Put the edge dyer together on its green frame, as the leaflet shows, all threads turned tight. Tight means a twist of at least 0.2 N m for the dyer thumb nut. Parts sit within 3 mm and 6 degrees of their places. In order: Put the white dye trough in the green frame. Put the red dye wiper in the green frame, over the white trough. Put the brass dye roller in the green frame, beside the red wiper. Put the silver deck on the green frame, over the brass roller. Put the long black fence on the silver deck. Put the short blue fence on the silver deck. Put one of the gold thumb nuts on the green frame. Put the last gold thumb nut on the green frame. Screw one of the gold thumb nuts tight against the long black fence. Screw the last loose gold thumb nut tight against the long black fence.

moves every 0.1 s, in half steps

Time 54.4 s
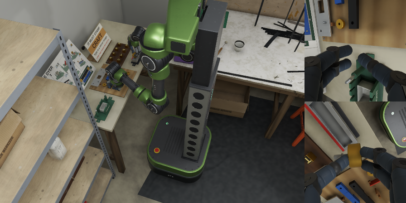C554 R446869626500600500566501425015t500484645i512515646m488515646e540829584 L411874554457584533578553467008t500513645i512487647m488487646e489830485

L521504543522428457500t500501500
L524504553515420446500
L530506566506410434500
L534506578492412427500
L536508583481418429500
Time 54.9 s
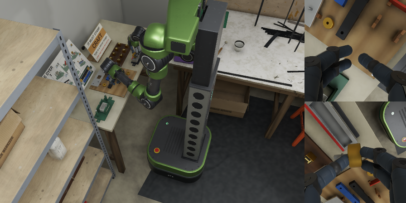C554 R446869626500600500566501425015t500484645i512515646m488515646e540829584 L415875564474594521596523516009t500513645i512487647m488487646e479829493

L538508586475422440500
L540508584474422453500
L543508583484412469500
L543508581493402483500
L544508579500396494500
